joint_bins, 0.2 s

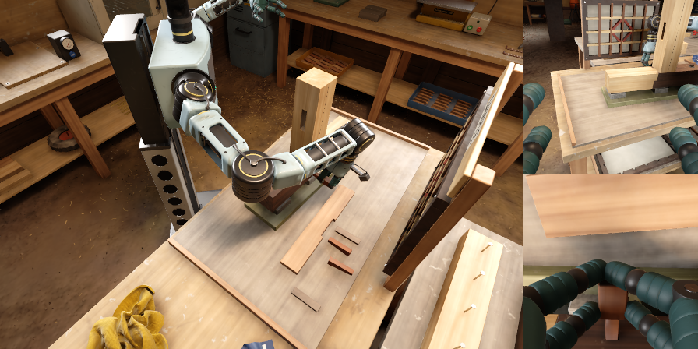R joints 71 66 -73 94 -86 91 -14, 462 -327 95, -11 17 -98, -76 -65 -2, 0, tips 19 -9 128, 19 3 125, -19 18 131, -19 -15 130. L joints 136 115 -115 101 -26 82 -156, 378 386 350, 40 -91 -13, -91 -41 3, 95, tips 19 56 131, 19 -55 131, -19 -55 131, -19 55 131. Torso joints 667. Base. Camera 170 -902 807, 8 66 -75, 99 -13 0

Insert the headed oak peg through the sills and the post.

127 130 128 136 129 127 134 0 128 128 128 128 128 128 128 128 128 128 128 128 128 128 128 128 128 128 128 218 128 128 128 128 128 128 128 128 128 128 128 128 128 128 128 128
